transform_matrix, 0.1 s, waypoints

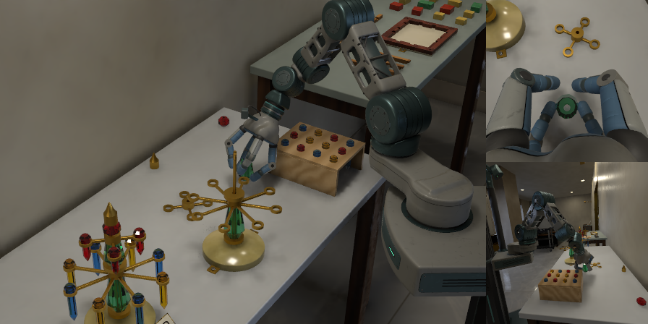R 484 -337 66, 48 39 -79, 2 -90 -43, 49, tips 0 -29 154, 24 0 153, 0 39 157, -40 0 157. Base. Camera 561 1347 1142, -4 -85 -53, -100 4 2
matrix: 0.878 0.018 0.478 0.484 -0.192 -0.902 0.386 -0.337 0.438 -0.431 -0.789 0.066; gripper: 0.049; thumb: 0.000 -0.029 0.154; index: 0.024 0.000 0.153; middle: 0.000 0.039 0.157; ring: -0.040 0.000 0.157
base: 0.000 0.000 0.000

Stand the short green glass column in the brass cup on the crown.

matrix: 0.892 0.098 0.441 0.486 -0.113 -0.897 0.427 -0.297 0.438 -0.430 -0.789 0.126; gripper: 0.034; thumb: 0.000 -0.028 0.154; index: 0.023 0.000 0.153; middle: 0.000 0.025 0.154; ring: -0.026 0.000 0.153
